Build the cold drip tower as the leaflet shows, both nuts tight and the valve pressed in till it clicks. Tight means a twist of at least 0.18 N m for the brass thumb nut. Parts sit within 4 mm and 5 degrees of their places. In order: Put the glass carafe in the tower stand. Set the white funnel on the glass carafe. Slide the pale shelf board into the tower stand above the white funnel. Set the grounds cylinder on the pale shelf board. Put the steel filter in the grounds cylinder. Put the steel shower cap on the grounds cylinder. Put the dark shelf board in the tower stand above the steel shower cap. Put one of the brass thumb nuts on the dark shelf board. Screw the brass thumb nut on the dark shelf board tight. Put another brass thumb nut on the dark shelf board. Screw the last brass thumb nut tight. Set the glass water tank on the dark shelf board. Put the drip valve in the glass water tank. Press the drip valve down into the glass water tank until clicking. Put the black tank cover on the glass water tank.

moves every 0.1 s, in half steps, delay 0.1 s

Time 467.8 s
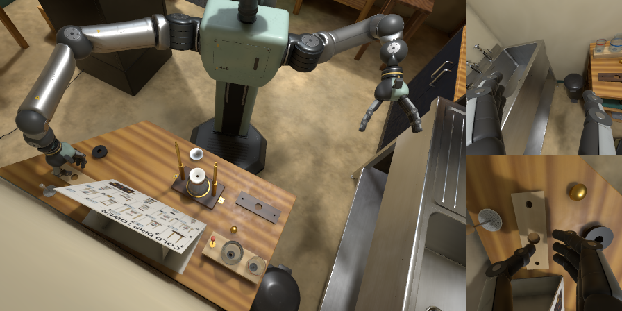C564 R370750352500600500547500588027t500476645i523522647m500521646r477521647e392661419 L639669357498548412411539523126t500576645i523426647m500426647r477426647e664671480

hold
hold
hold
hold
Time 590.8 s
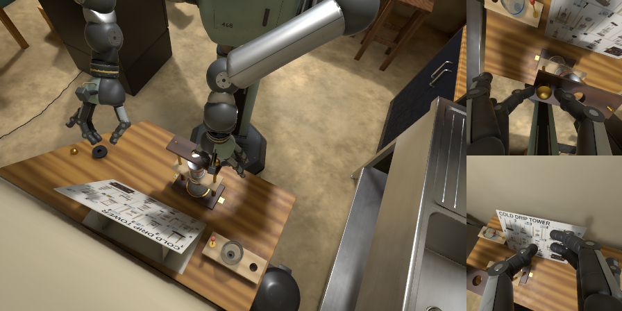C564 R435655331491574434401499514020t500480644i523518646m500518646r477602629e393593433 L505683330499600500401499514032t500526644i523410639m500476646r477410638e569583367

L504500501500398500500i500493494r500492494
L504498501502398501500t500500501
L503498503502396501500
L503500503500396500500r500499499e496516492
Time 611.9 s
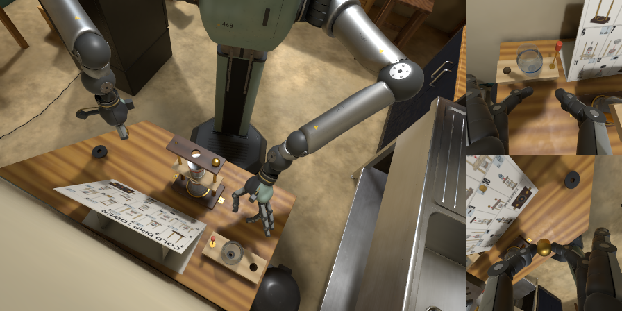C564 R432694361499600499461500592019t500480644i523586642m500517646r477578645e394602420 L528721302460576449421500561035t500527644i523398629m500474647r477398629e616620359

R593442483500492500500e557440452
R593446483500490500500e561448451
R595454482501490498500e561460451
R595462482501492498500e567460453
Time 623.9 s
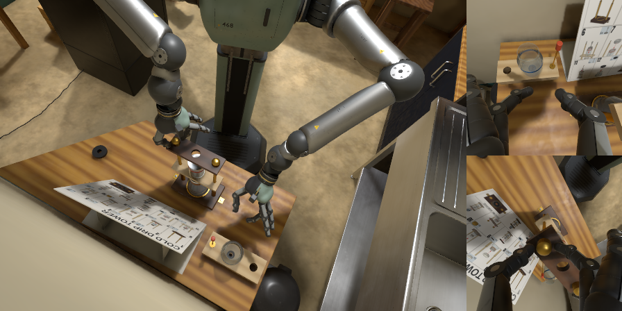C564 R474682346500600500580501560032t500475645i523599632m500524647r477600631e427580397 L529721302460576449421500561035t500527644i523398629m500474647r477398629e616620359

R499498502500396500500i500503498e500508494
R499500502500396500500
R499500504500398500500
R499498502500396500500e502506494
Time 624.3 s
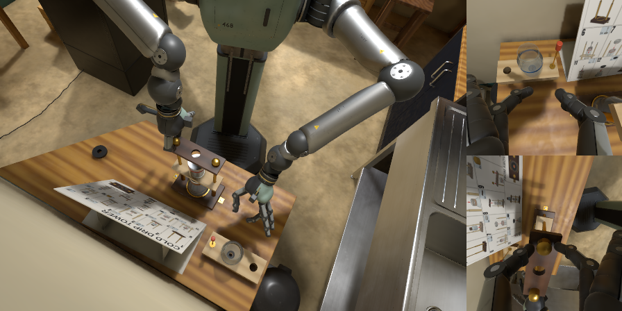C564 R474683346500600500514500599032t500475645i523603629m500524647r477603629e427580397 L529721301460576449421500561035t500527644i523398629m500474647r477398629e616620359

R501498503499396502500
R501498503499398502500e502504494
R501496503500396500500
R499498504500396500500
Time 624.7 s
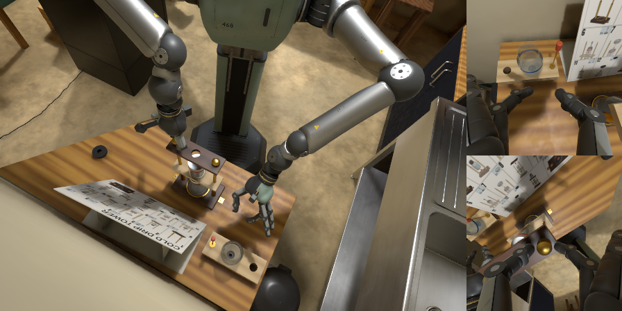C564 R474682346500600500440500580032t500475645i523603629m500524647r477602629e427580397 L529721302460576449421500561035t500527644i523398629m500474647r477398629e616620359

R499500502500398500500e501504496
R501498503500398500500e498510493
R499500502500396500500
R499498502500398500500e501504496
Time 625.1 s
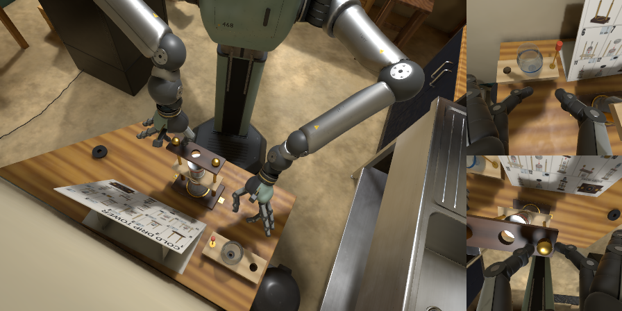C564 R474682346500600500401500514032t500475645i523603629m500524647r477602629e427580397 L529721302460576449421500561035t500527644i523398629m500474647r477398629e616620359

R501498504500398500500
R501498504500396500500
R499498502499404502500
R501498503500440500500
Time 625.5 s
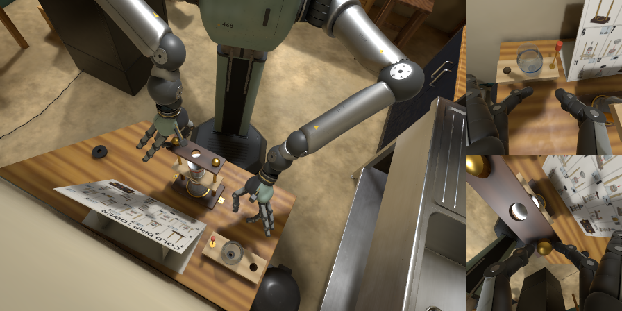C564 R474682346500600500419500441032t500475645i523603629m500524647r477602629e427579398 L529721302460576449421500561035t500527644i523398629m500474647r477398629e616620359

R501498503500480500500
hold
hold
Rt500501500m500498500
R499498504500502500500t500504500m500495500
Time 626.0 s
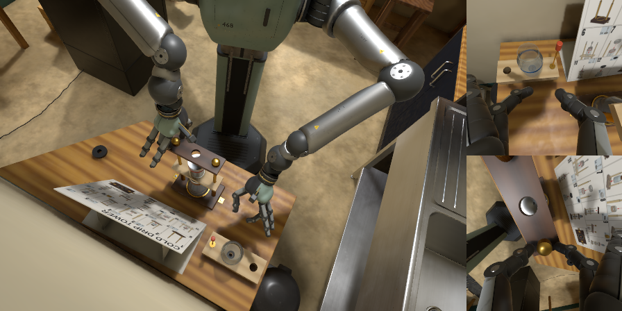C564 R474682346500600500430500428032t500475645i523603629m500524647r477602629e429578398 L529721301460576449421500561035t500527644i523398629m500474647r477398629e616620359

R501498504500504500500t500508500m500491500
R501498503500510500500t500510500m500495500
R499498502500542500500t500504501m500499500
R499500502498580499500t500504498m500489496
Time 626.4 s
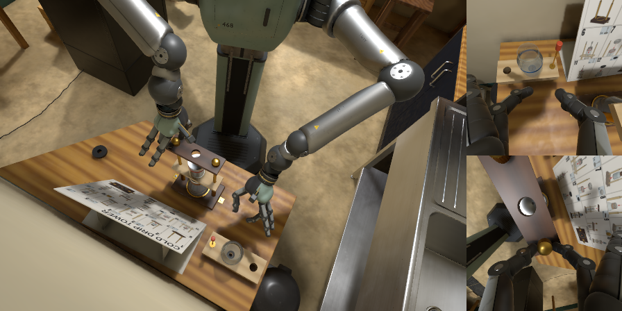C564 R474682346499600500425500434022t500480645i523603629m500520647r477602629e428578398 L529721302460576449421500561035t500527644i523398629m500474647r477398629e616620359

R499500502498598499500t500517492i500497503m500470485r500497502
R499500504500602500500t500529484i500494505m500455472r500494505
R501498504500602500500t500532481i500492506m500453467r500494505
R501496504500604500500i500494505m500454468r500494505e494516494
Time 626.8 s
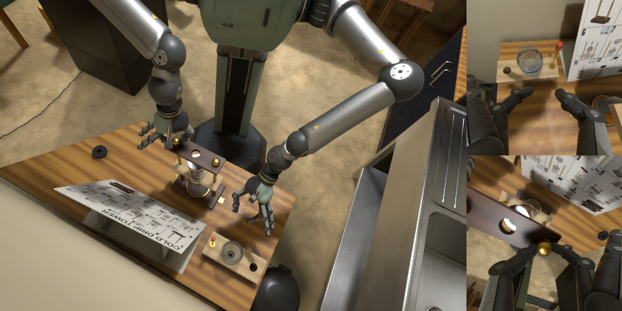C564 R474683346499600500400499501018t500481644i523599633m500517646r477599633e425583397 L529721301460576449421500561035t500527644i523398629m500474647r477398629e616620359

R501496504501604498500t500532482i500494505r500494505
R501496504498604499500i500493505r500493505
R501496504498604499500i500494504r500493505e496514492
R501496504499604497500m500454469r500496503
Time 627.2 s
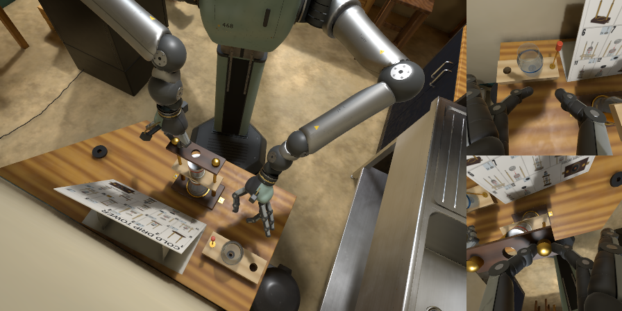C564 R474683346499600500430500571017t500482644i523591639m500517646r477591638e423586395 L529721301460576449421500561035t500527644i523398629m500474647r477398629e616620359

R501496503501604498500i500496502r500497502e498512495
R501496503500602500500i500495503r500499500e505498498
R501496504498602499500
R501496504498604499500i500495502r500499501e499504497
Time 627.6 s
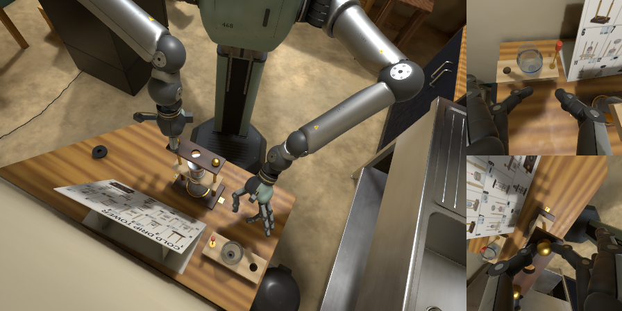C564 R474683346499600500500500600017t500482644i523586642m500517646r477587641e423588395 L529721301460576449421500561035t500527644i523398629m500474647r477398629e616620359

R501496503500604500500i500497501r500495503e506492500
R501496503500604500500i500497501r500495503
R501496504498604499500i500496502r500501499e497508497
R501496503498604499500e504494499
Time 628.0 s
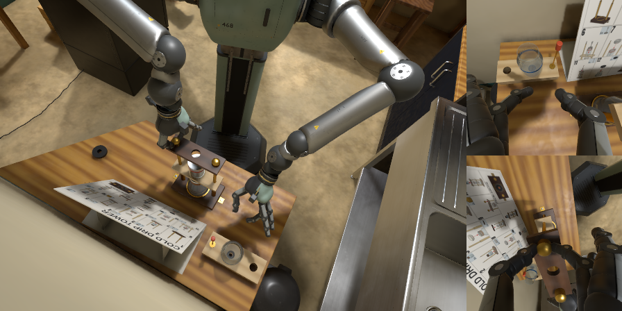C564 R474683346500600501571500570017t500482644i523581643m500516646r477581645e423588395 L529721302460576449421500561035t500527644i523398629m500474647r477398629e616620359

R501496503499602502500
R501496504499602502500e501506496
R501496503498604499500e503500499
R501496503498604499500e506494500
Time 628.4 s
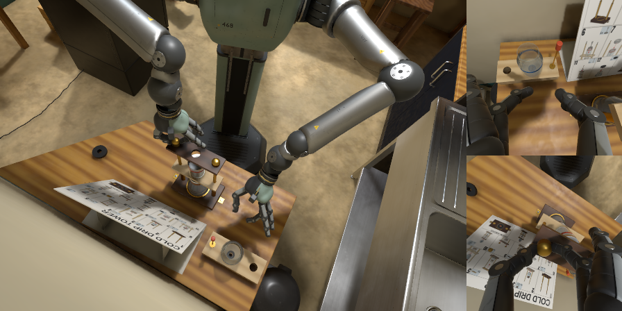C564 R474683346500600500600500500017t500482644i523578645m500516646r477584643e422588395 L529721301460576449421500561035t500527644i523398629m500474647r477398629e616620359

R501496503500604500500
R501496503500604500500e506500496
R501496503500604500500e509492499
R501496504499604502500
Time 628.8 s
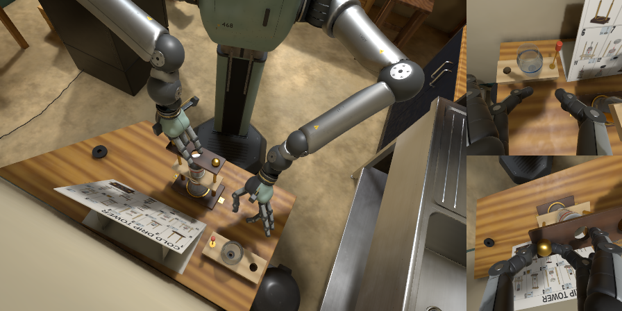C564 R474683346500600500571499429017t500482644i523578645m500517646r477584643e422588395 L529721301460576449421500561035t500527644i523398629m500474647r477398629e616620359

R501494503500604500500
R501496503500596500500e499514491
R501496504500560500500
R501496504502520501500
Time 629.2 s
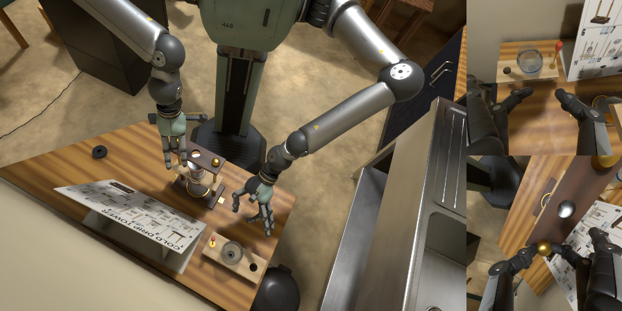C564 R474683346500600499506499400017t500482644i523578645m500517646r477584643e421590395 L528721301460576449421500561035t500527644i523398629m500474647r477398629e616620359

R501496503502504501500
hold
Rt500525487m500463479r500504498
Rt500509497m500486495r500501499
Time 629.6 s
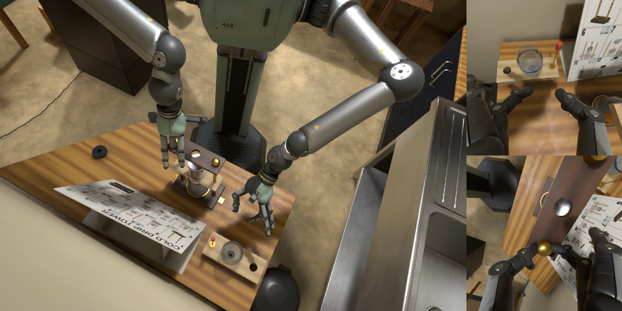C564 R474683346499600499502499400017t500482644i523578645m500517646r477584643e422590394 L529721301460576449421500561035t500527644i523398629m500474647r477398629e616620359

R501496504500498500500t500499500m500500501r500499500
R501496504500496500500m500501500r500499501
R501496503500490500500t500499500r500497502
R499498502502458501500m500499499
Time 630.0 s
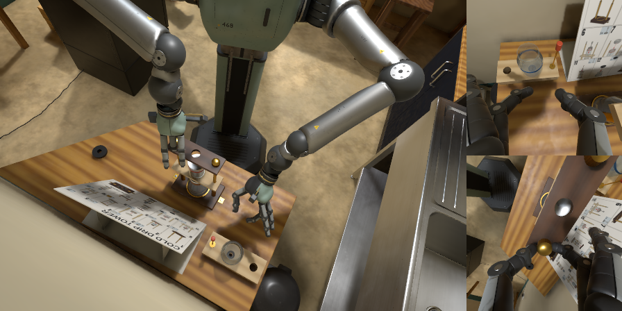C564 R474683346500600499505499400022t500480645i523578645m500519647r477585643e421590395 L529721302460576449421500561035t500527644i523398629m500474647r477398629e616620359

R499498502502422501500t500497499i500504498m500502499r500503498e511488499
R499498502500402500500t500495500i500511494m500505500r500510494
R501498503500398500500t500494500i500514492m500506500r500513491e509482503
R501500504500396500500i500514492m500504500r500513491
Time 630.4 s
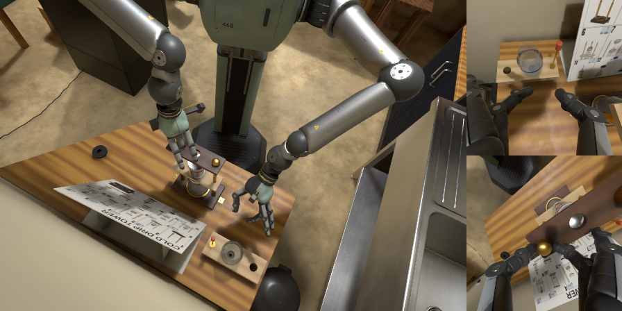C564 R474683346500600500559500419028t500476644i523584642m500522646r477588640e423588395 L529721302460576449421500561035t500527644i523398629m500474647r477398629e616620359

R499498502500396500500t500498500i500513491m500501500r500509493
R499498502500396500500i500510492r500508494e514484503
R499498502500396500500i500507494
R501498503499396502500r500503497
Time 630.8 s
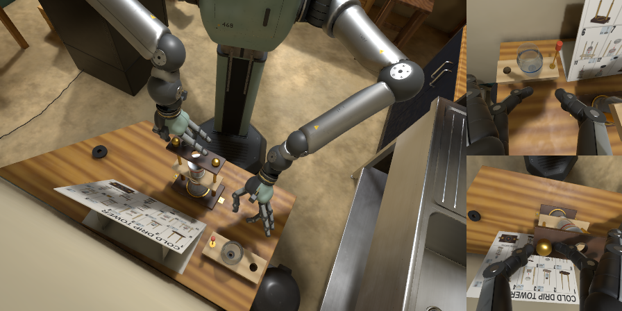C564 R474683346500600500599500485033t500473644i523599632m500524646r477601631e424584396 L529721302460576449421500561035t500527644i523398629m500474647r477398629e616620359

R501498503499398502500r500502498e516482501
R499498502500396500500
R499498504500396500500i500501499r500504496e503500497
R499498504500398500500
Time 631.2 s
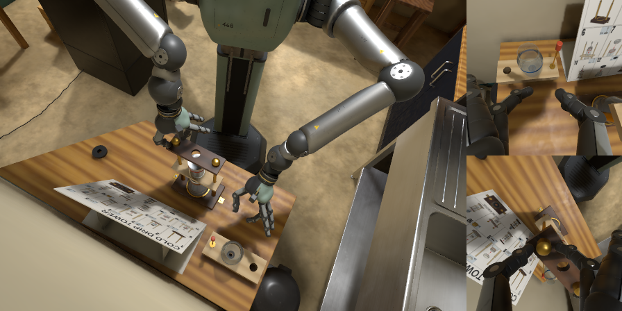C564 R474683346500600500586500551033t500473644i523602630m500524646r477600631e427580397 L529721302460576449421500561035t500527644i523398629m500474647r477398629e616620359

R499500502500398500500e502504494
R501498503500396500500r500502498e502506494
R501498503500396500500
R499498502500398500500e501504496
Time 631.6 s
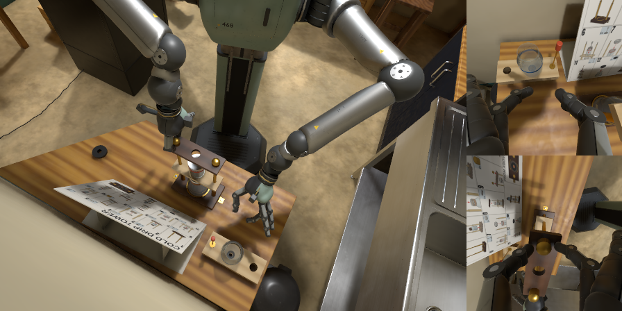C564 R474683346500600500514500599033t500473644i523603629m500524646r477600632e426581397 L529721302460576449421500561035t500527644i523398629m500474647r477398629e616620359

R501498503499398502500
R501500503500398500500e505500498
R499498502500396500500e498508495
R499498504500396500500
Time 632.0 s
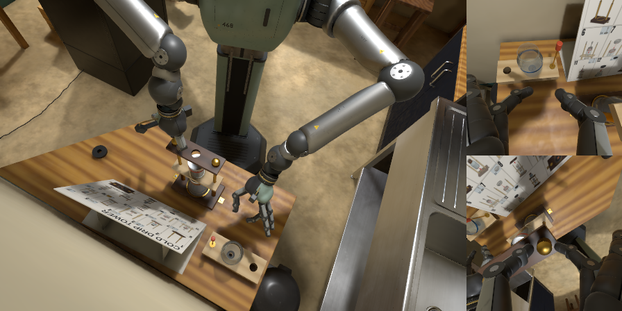C564 R474683346500600500441500581033t500473644i523603629m500524646r477600632e427580397 L529721302460576449421500561035t500527644i523398629m500474647r477398629e616620359

R499498502500396500500
R501500503500398500500e503502497
R501498503500398500500
R499498504500396500500e499504497
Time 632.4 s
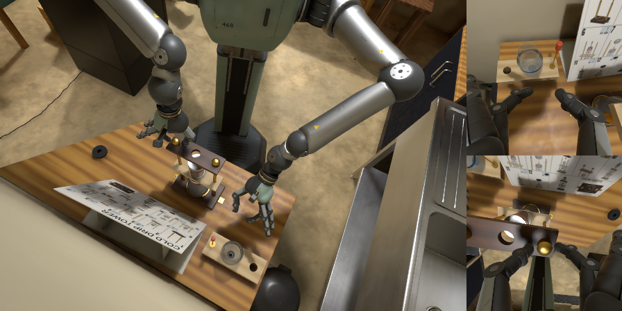C564 R474683346500600500401500515033t500473644i523603629m500524646r477600632e427580397 L529721302460576449421500561035t500527644i523398629m500474647r477398629e616620359

R499498502498396499500e499506497
R499500504500398500500
R499498504500404500500
R501496503500438500500
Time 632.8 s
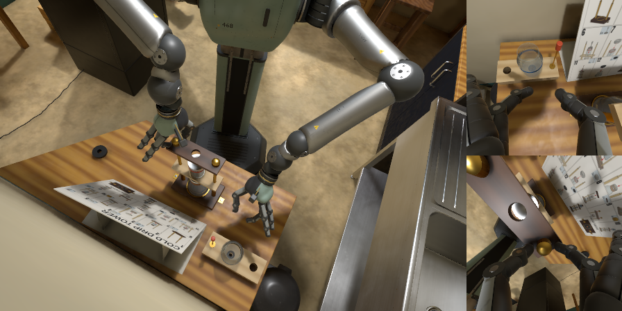C564 R474683346500600500419500441033t500473644i523603629m500524646r477600632e427580398 L529721301460576449421500561035t500527644i523398629m500474647r477398629e616620359

R501498503
hold
hold
Rt500502500m500497500
R501500503500502500500t500506500m500494500
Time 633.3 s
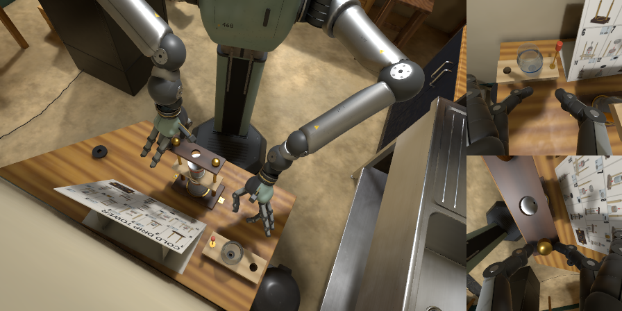C564 R474683346500600500431500428033t500474644i523603629m500524646r477600632e428579398 L529721301460576449421500561035t500527644i523398629m500474647r477398629e616620359

R501500503500504500500t500509500m500491500
R501498503500510500500t500506500m500496500
R501498503500542500500t500507498i500498502m500488496r500502498
R501498504498578499500t500517492i500494505m500470485r500499501
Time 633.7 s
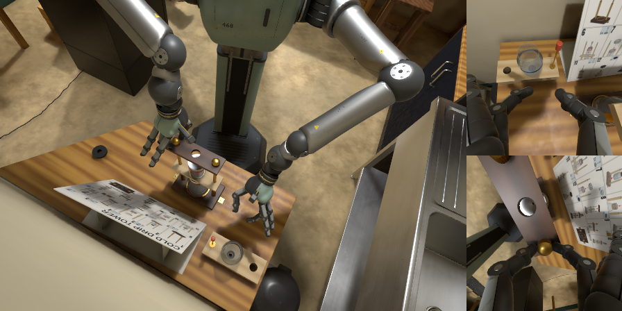C564 R474683346500600500425500434023t500480645i523603629m500520647r477600632e428579398 L529721301460576449421500561035t500527644i523398629m500474647r477398629e616620359

R499498504498598499500t500528484m500455470r500496503
R501498504500604500500t500529484i500494505m500455469r500494504
R501496504500604500500t500531483i500494505m500454468r500494505e497516490
R501496504500604500500i500494505m500454469r500493505
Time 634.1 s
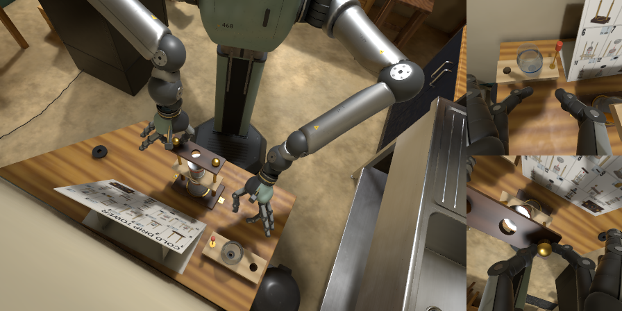C564 R474683346500600500400500501018t500482643i523596634m500517645r477594636e425583396 L529721301460576449421500561035t500527644i523398629m500474647r477398629e616620359

R502496505500604500500i500493505r500493504
R502496505501604498500r500494504
R502496505499604497500r500495503e494516494
R502496505498602499500i500497502r500494503
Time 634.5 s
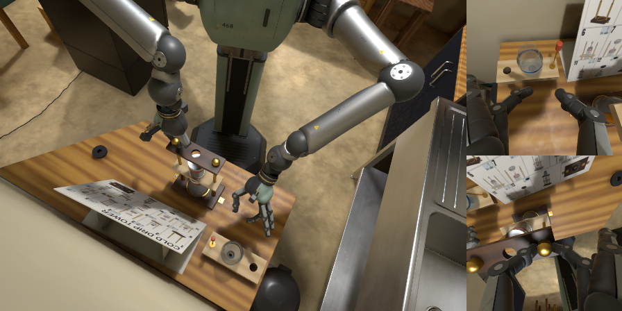C564 R474683346500600500430500572018t500482643i523589640m500517645r477587641e423587395 L529721301460576449421500561035t500527644i523398629m500474647r477398629e616620359

R502496505500602500500i500496502r500497502e503502497
R502496505501602498500m500455469r500497501e507494498
R502496505498604499500r500497501
R503496503498604499500i500496502r500498501e503502497
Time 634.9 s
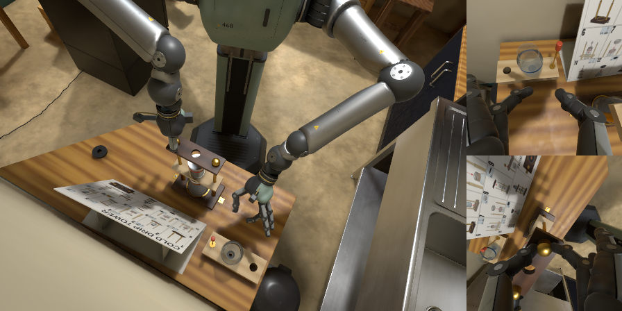C564 R474683346500600500501500600018t500482643i523585642m500517645r477582643e423588395 L529721301460576449421500561035t500527644i523398629m500474647r477398629e616620359

R503496503500604500500i500496502r500497501e507496498
R503496503500604500500
R503496503498604499500i500497501e499506496
R503496503498604499500e504494499
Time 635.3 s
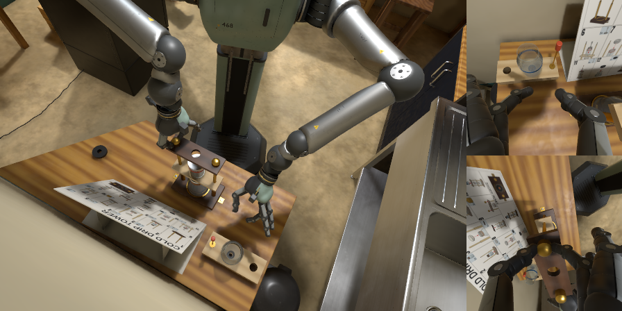C564 R474683346500600500572500570018t500482643i523581644m500517645r477579645e423588395 L529721302460576449421500561035t500527644i523398629m500474647r477398629e616620359

R503496503498602499500i500497501r500499500
R503496503500604500500e502508494
R504496501500604500500e507494498
R504496501500604500500e507494498
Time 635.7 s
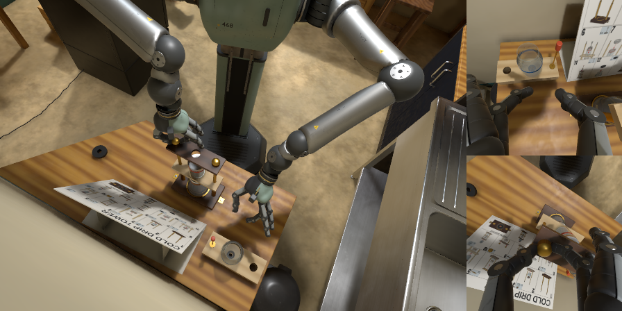C564 R474683346500600500600500499018t500482643i523578645m500517645r477577645e422589395 L528721302460576449421500561035t500527644i523398629m500474647r477398629e616620359

R501496503500602500500
R502496501500604500500e505498498
R502496501499604502500e509492499
R501496503499604502500
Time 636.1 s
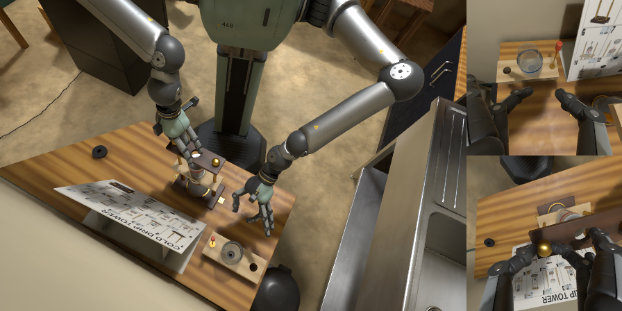C564 R474683346500600500571500429018t500482643i523578645m500517645r477577645e422588395 L529721301460576449421500561035t500527644i523398629m500474647r477398629e616620359

R501496503500604500500e496514494
R499496502500598500500
R501496503500562500500
hold
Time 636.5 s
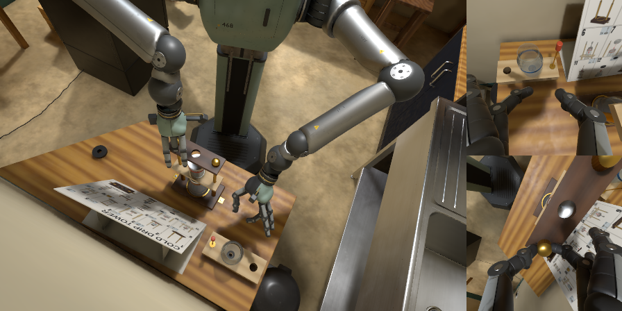C564 R474683346500600500505500400018t500482643i523578645m500517645r477577645e422590394 L529721301460576449421500561035t500527644i523398629m500474647r477398629e616620359

hold
R501496503500500500500
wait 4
R501494503
R501492503
hold
hold
Rt500516493m500474488e509490499
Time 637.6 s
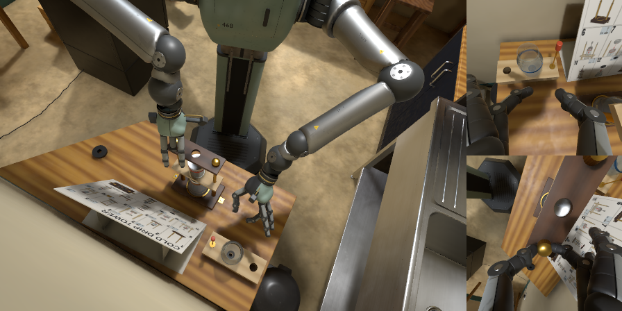C564 R474683346500600500502500400018t500482643i523578645m500517645r477577645e421591394 L529721301460576449421500561035t500527644i523398629m500474647r477398629e616620359

R501494503500498500500t500499500m500499500
R501494503500496500500m500501500e510484501
R501494503500490500500e512482502
R501496503499458502500t500500499m500500499e513486500
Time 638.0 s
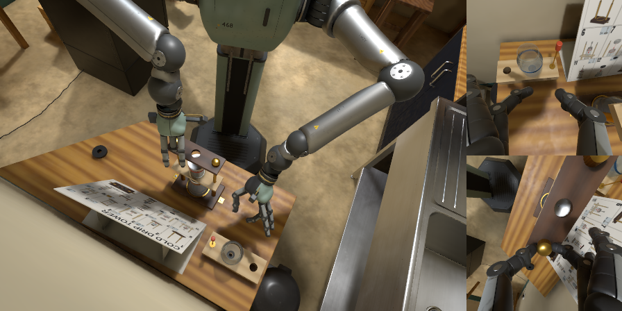C564 R474683346500600500504500400023t500479644i523578645m500519646r477577645e422588395 L529721302460576449421500561035t500527644i523398629m500474647r477398629e616620359

R499498502500422500500i500502499m500500499r500502499
R499498502500402500500t500497500m500503500
R497500503500396500500t500497500m500503500
R499500502499396502500
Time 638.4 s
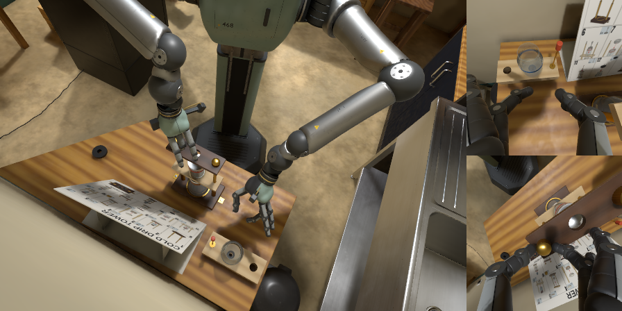C564 R474682346500600499559500419026t500477644i523579644m500521646r477579644e424586396 L529721302460576449421500561035t500527644i523398629m500474647r477398629e616620359

R499500502499398502500i500502499r500502499
R501498503502396501500i500511494m500502500r500512494e516482501
R501498504502394501500t500499501i500514492r500516491
R501498503500396500500i500513492m500502501
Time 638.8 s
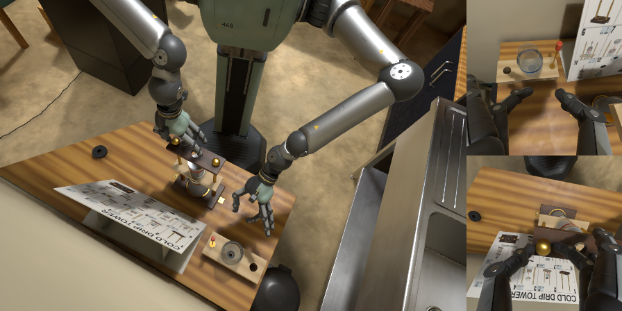C564 R474683346500600500599500485030t500475644i523585641m500523646r477585641e426583396 L529721301460576449421500561035t500527644i523398629m500474647r477398629e616620359

R499498502500398500500t500499501i500512492r500513491
R499498502500396500500i500509493
R499498504500398500500t500499500i500507494r500507495e499506496
R501500504500396500500
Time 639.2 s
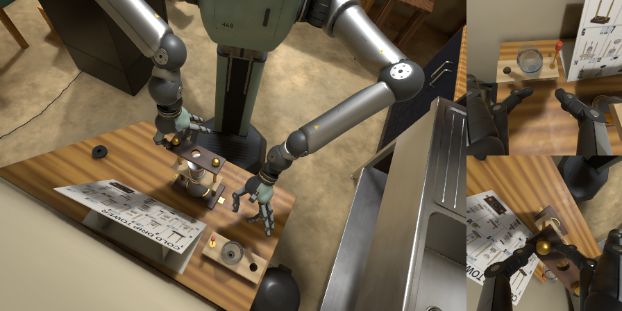C564 R474682346500600500580500559033t500474645i523600632m500525647r477601631e428579397 L529721302460576449421500561035t500527644i523398629m500474647r477398629e616620359

R499500502500398500500i500504496e499506496
R499498502498396499500i500504496r500502498
R501498503500396500500
R501498503499398502500e502504494
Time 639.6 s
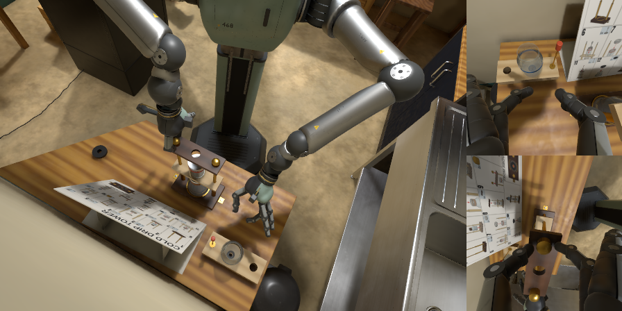C564 R474683346500600500515500599033t500474645i523598633m500525647r477601631e427580397 L529721301460576449421500561035t500527644i523398629m500474647r477398629e616620359

R501498503499398502500
R499500504500398500500i500504496e501502496
R499498502500396500500e498508495
R499498502500396500500
